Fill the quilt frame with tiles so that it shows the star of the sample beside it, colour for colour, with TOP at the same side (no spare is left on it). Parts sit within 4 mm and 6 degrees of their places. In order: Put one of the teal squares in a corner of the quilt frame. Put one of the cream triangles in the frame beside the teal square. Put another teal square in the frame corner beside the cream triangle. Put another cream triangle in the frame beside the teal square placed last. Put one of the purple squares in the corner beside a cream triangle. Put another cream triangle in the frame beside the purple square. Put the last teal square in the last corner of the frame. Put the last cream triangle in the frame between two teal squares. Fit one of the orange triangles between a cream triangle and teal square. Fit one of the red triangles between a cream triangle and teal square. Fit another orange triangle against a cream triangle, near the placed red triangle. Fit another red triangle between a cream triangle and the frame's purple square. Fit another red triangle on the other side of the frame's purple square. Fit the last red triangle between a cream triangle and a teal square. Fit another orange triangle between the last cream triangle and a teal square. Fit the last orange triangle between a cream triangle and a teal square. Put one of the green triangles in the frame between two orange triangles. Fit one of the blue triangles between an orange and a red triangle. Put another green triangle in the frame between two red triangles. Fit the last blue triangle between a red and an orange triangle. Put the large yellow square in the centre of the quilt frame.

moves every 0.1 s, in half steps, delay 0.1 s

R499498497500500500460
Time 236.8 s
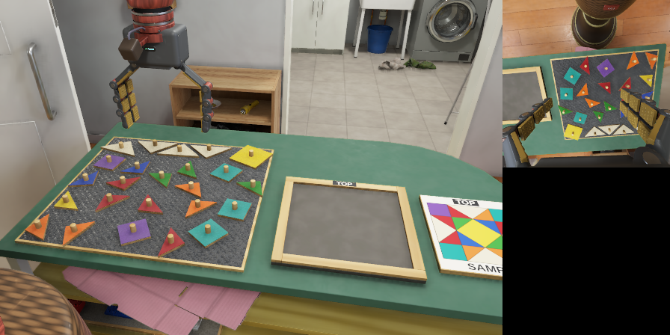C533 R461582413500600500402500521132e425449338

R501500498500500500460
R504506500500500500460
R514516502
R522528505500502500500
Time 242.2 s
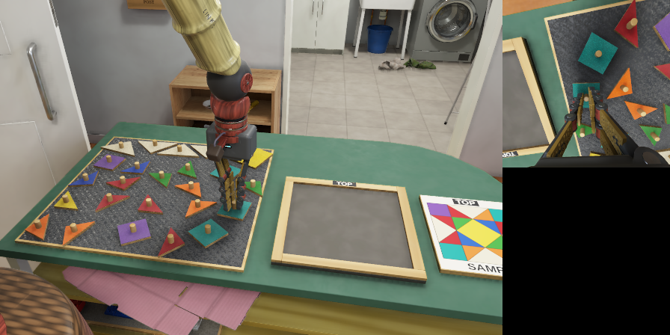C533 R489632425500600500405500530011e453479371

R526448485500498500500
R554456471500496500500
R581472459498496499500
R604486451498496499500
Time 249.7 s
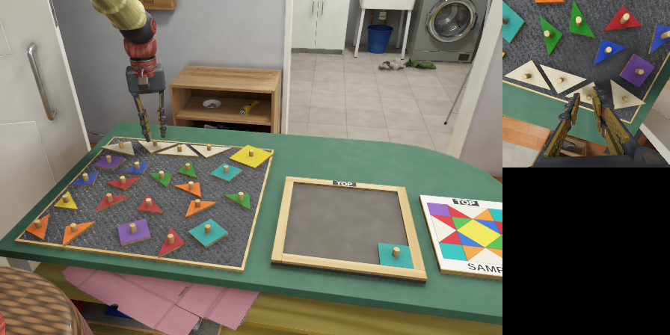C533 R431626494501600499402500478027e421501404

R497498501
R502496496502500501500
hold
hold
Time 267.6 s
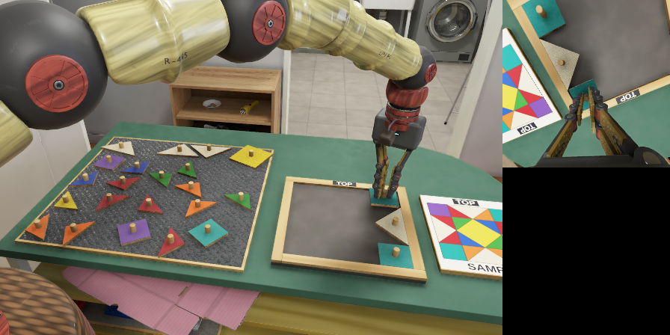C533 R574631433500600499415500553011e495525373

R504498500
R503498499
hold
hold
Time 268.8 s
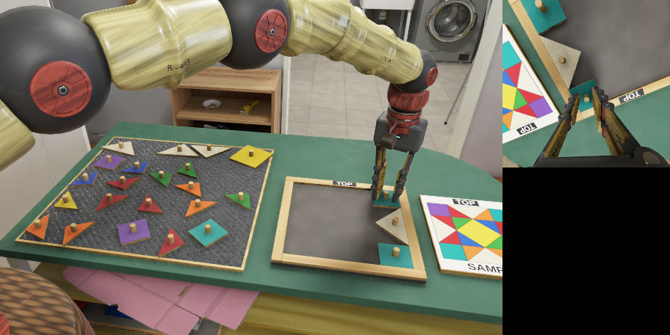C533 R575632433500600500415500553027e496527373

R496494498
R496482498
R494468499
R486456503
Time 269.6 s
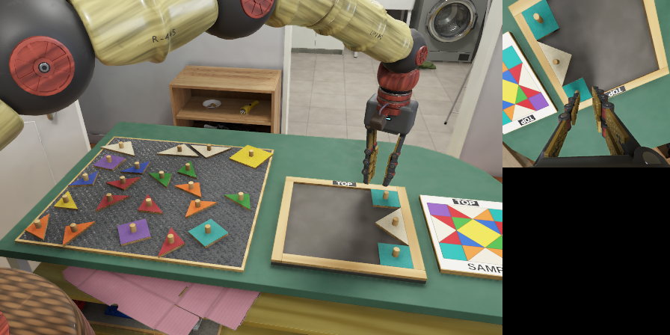C533 R567623437501600500415500552027e492518374

R389492555499498502500
R387496556500496500500
R387494556
R385494555502498501500
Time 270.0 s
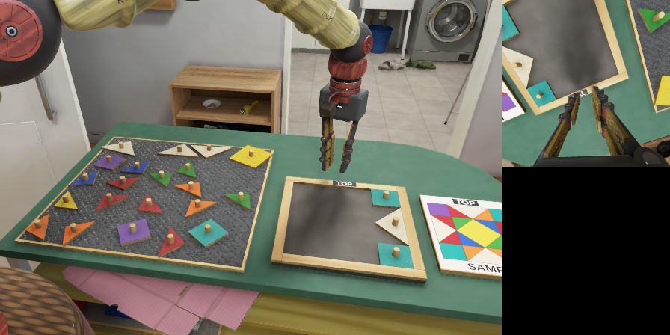C533 R545622449501600500414501551027e481508379

R385494555501498503500
R387496556
R387496556499496502500
R387496556
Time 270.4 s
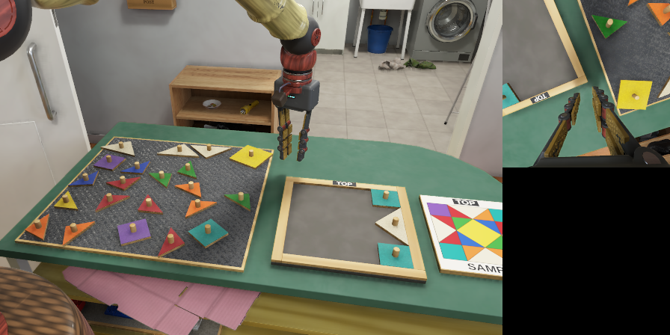C533 R521622462500600500413500550027e468502386

R387496556
R387496556502498501500
R385500555
R387504556502496501500
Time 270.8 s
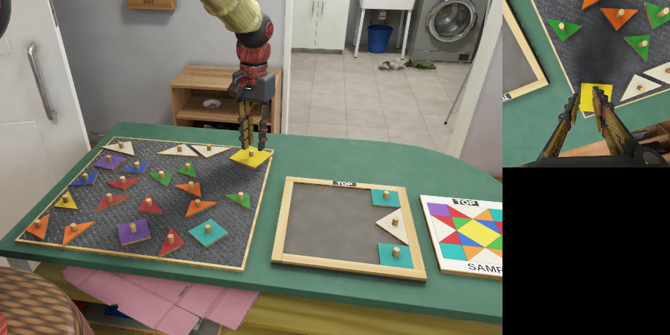C533 R497622474500600500412500548027e456500392

R388510554
R395512551
R409512544499498502500
R439508530
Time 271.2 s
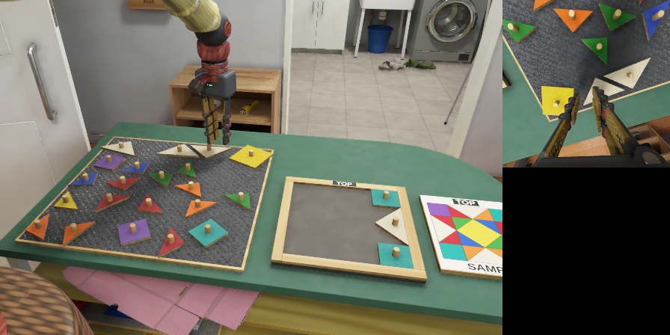C533 R475625486500600500411500546027e445502399

R468506514
R490500502502500501500
hold
hold
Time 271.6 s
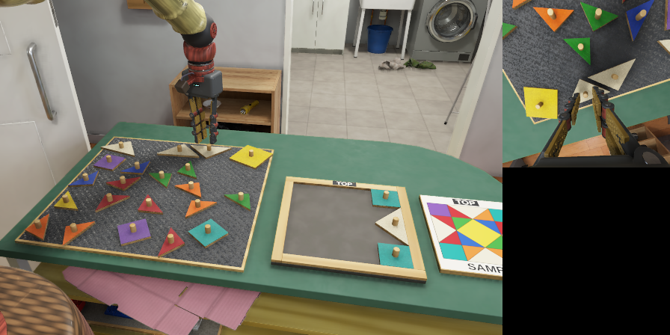C533 R468627489500600500411500546027e440505402

hold
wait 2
R501496498
R503498497
hold
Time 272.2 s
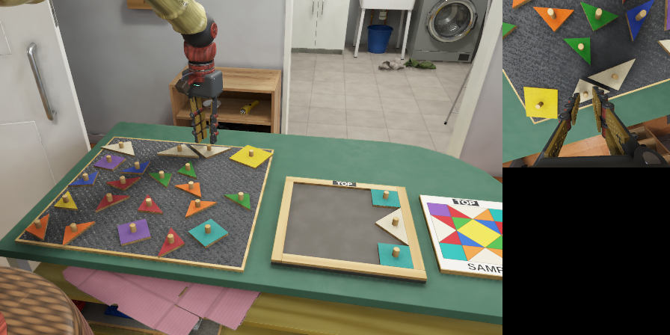C533 R468627489500600500411500546027e440505402

hold
hold
R501510498
R501524498
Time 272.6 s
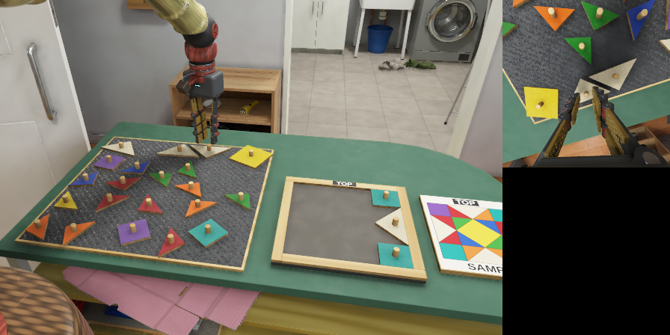C533 R469627489500600500411500546027e441505402

R501530498
R501522498
hold
hold
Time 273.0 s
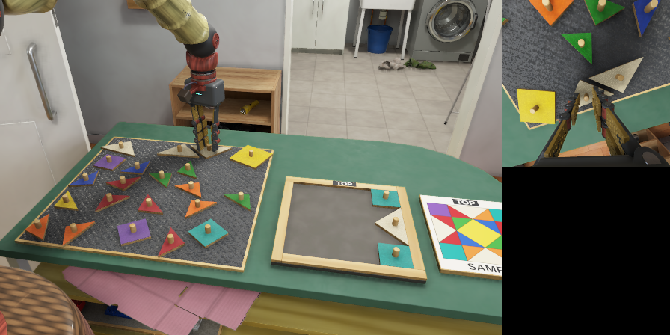C533 R469633489500600500411500546027e441509403

hold
R499498497
hold
hold
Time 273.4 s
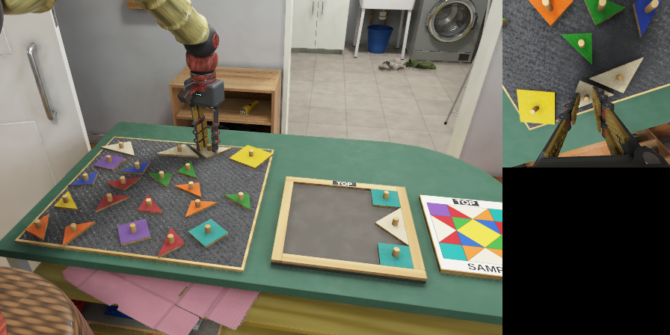C533 R469633489500600500411500546027e441509403

R499498497
hold
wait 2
R501496498500500500482
hold
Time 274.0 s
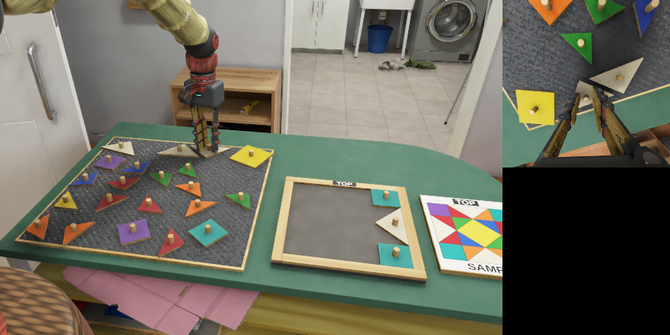C533 R469633489500600500411500546027e441509403

hold
R499496497
hold
hold
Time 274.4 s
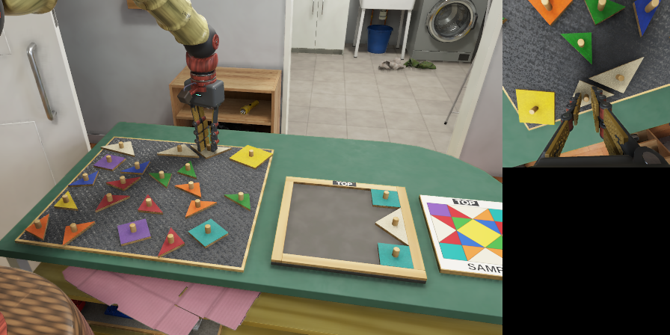C533 R469633489500600500411500546017e441509403

hold
hold
R501488498
R501472498500500500497
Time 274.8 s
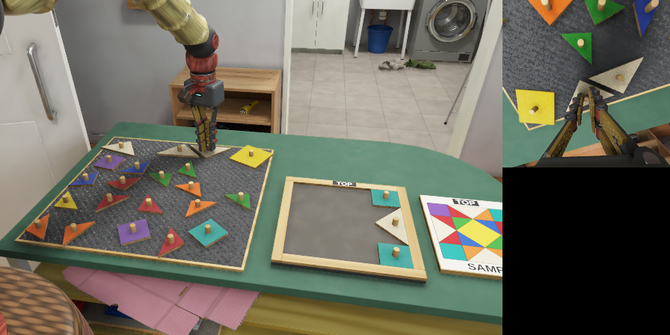C533 R469633489500600500411500546011e441509403

R507454494
R517446486
R538450473
R566462459
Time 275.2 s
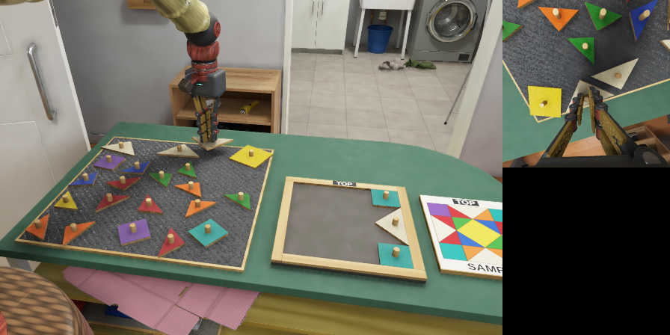C533 R471624488500600500411500546011e441504401

R589478445
R606490436500502500500
R612496431
R612496431500502500500
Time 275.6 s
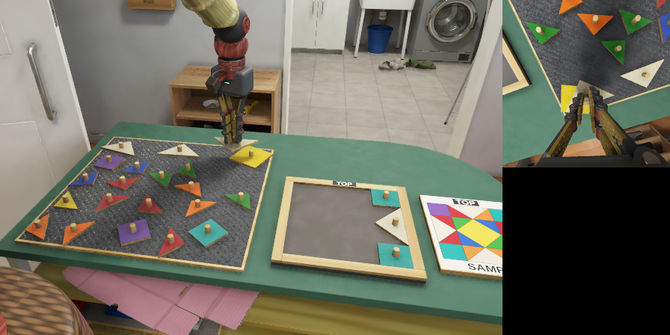C533 R490621476500600500411500546011e450499394

R612496431
R611498430
R611498430
R610498432501502498500
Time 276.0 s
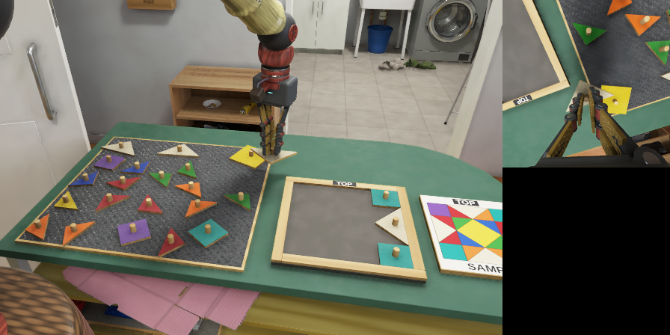C533 R515621462499600500412499547011e462499387

R610500432
R610506432
R605510434
R596512439498502499500
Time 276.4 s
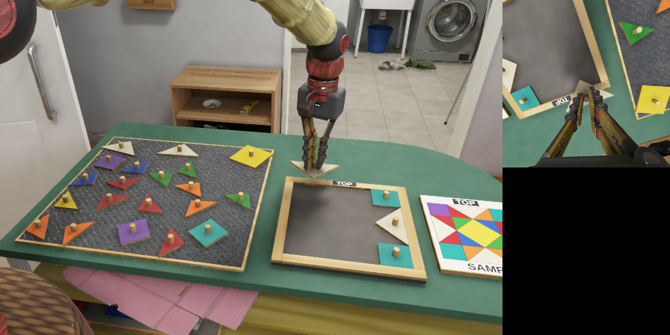C533 R538623448499600501412499548011e475502380

R572508453
R543504471
R516500487
hold
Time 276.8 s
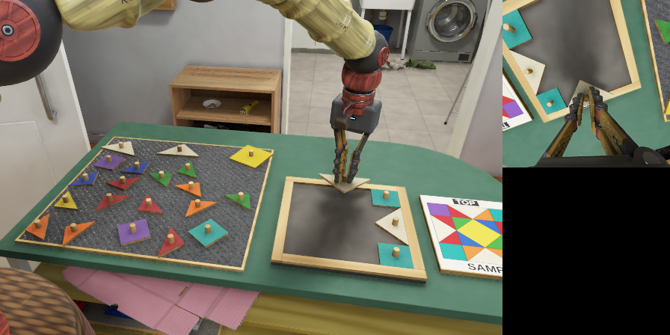C533 R552625439499600500412499548011e484507375

hold
R497496497501500498500
hold
R499504497
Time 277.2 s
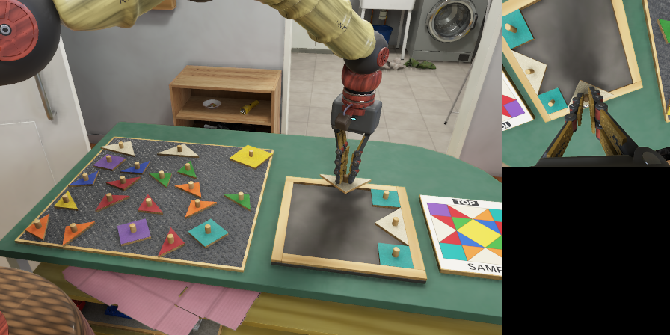C533 R553625439500600500412500548011e484507375

R496516498500498500500
R496524498
R496524498
R498518499
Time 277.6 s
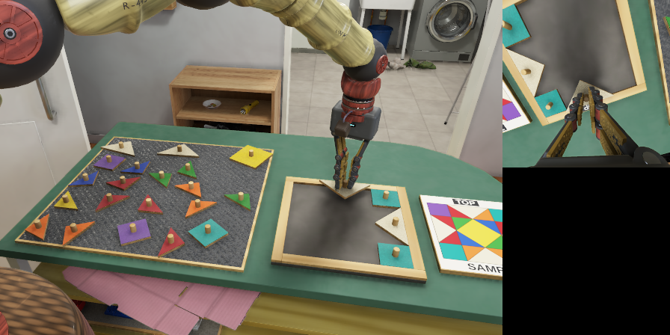C533 R553629439500600500412500548011e484510376

R498510499
R498502499
R500500500
hold
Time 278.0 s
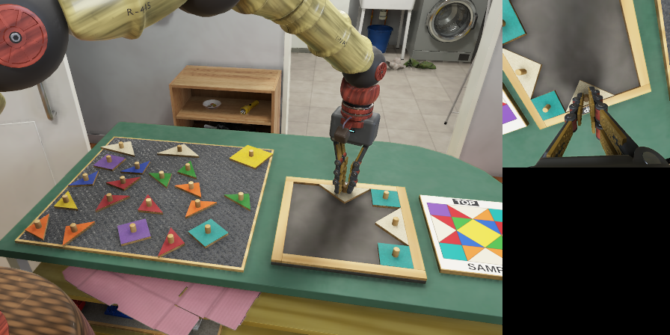C533 R553632439500600500412500548011e485512376

R500500500
R498498499
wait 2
R496498498500498500516
hold
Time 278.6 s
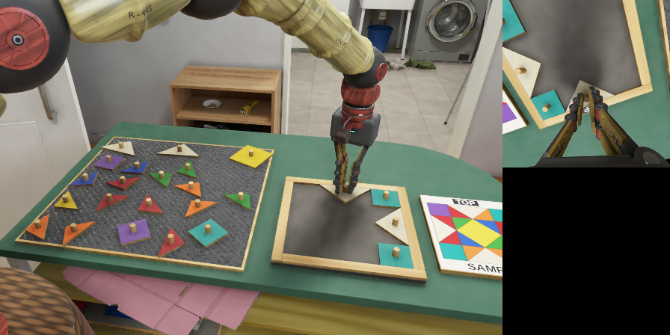C533 R553632440500600500412500548011e485513377

R496498498500500500500
hold
hold
hold
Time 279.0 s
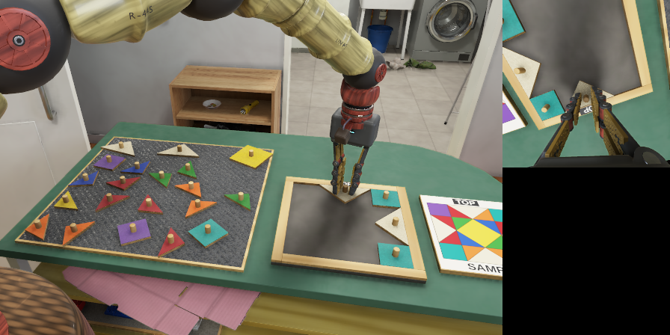C533 R553633440500600500412500547025e485513377

R497486497
R497474497
R491462496
R479456493500498500500
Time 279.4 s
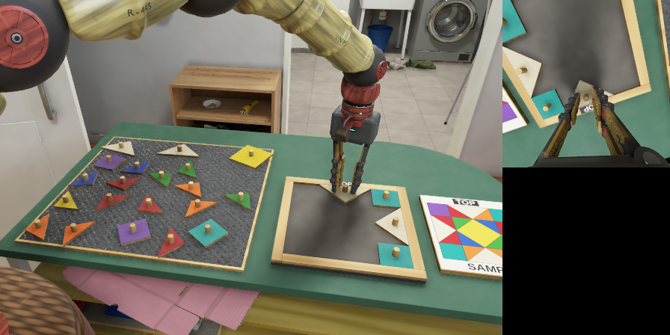C533 R553631440500600500412500547027e485511376

R455458487500496500500
R429466478500494500500
R402478471500492500500
R385488468500490500500
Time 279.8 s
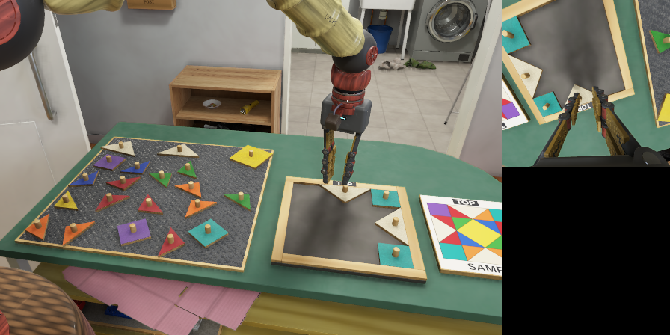C533 R545624437500600500411500545027e479500374

R378494465500488500500
R378496465499488502500
R379496463499490502500
R379496463499490502500
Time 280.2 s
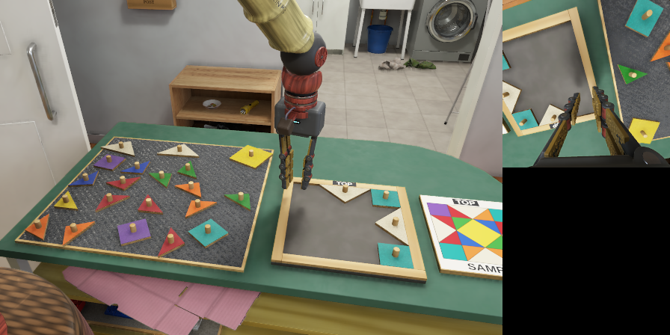C533 R520622430501600501407500537027e466485370

R376496464499488502500
R376496464499488502500
R376496464499490502500
R378496465499490502500
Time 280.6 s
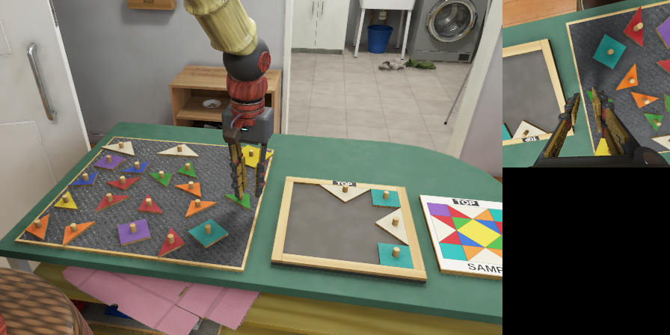C533 R494622423501600501405501530027e453475366

R378498465499488502500
R379500463499488502500
R379502463499490502500
R378506465499490502500
